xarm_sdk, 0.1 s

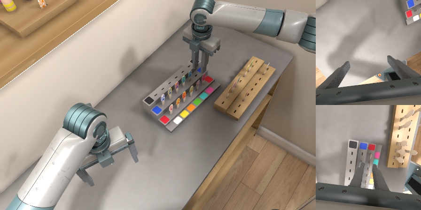R 712 -138 148, 1 0 -100, -95 -31 0, 28. L 471 316 213, 0 0 -100, 0 -100 0, 128. Base. Camera 123 288 952, 53 -21 -82, -47 -88 -8
right.set_servo_cartesian([711.9, -138.5, 147.6, -179.7, -0.2, -72.0])
right.set_gripper_position(185)
left.set_servo_cartesian([471.1, 315.8, 212.8, 179.8, 0.1, 0.0])
left.set_gripper_position(850)
base.move(0.0, 0.0, 0.0)

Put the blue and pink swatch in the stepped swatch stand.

right.set_servo_cartesian([670.1, -181.1, 147.7, -180.3, -0.1, -70.0])
left.set_servo_cartesian([470.8, 315.1, 213.2, 179.9, 0.2, 0.0])
base.move(0.0, 0.1, 0.0)
